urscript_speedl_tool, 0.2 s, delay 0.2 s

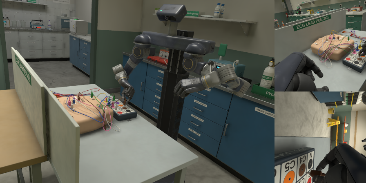R -26 502 1251, -21 70 -68, 96 0 -29, 1, tips 14 35 125, 16 58 126, 7 45 63, -10 43 55, -22 42 51. L 240 331 971, -26 85 46, 97 21 16, 11, tips 15 -28 125, 15 -65 126, 7 -43 74, -10 -41 66, -21 -39 60. Base. Camera 590, 3 33 94, 100 -10 0

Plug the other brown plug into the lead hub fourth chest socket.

speedl(in_tool([0.020, -0.001, 0.005, -0.24, 0.03, 0.25]), a=5) # right
rq_move(255) # right
set_thumb([0.000, 0.000, 0.000]) # right
set_index([0.000, 0.000, 0.000]) # right
set_middle([0.000, 0.000, 0.000]) # right
set_ring([0.000, 0.000, 0.000]) # right
set_little([0.000, 0.000, 0.000]) # right
speedl(in_tool([0.000, 0.000, 0.000, 0.00, 0.00, 0.00]), a=5) # left
rq_move(225) # left
set_thumb([0.000, 0.000, 0.000]) # left
set_index([0.000, 0.000, 0.000]) # left
set_middle([0.000, 0.000, 0.000]) # left
set_ring([0.000, 0.000, 0.000]) # left
set_little([0.000, 0.000, 0.000]) # left
set_base([0.000, 0.000, 0.00])
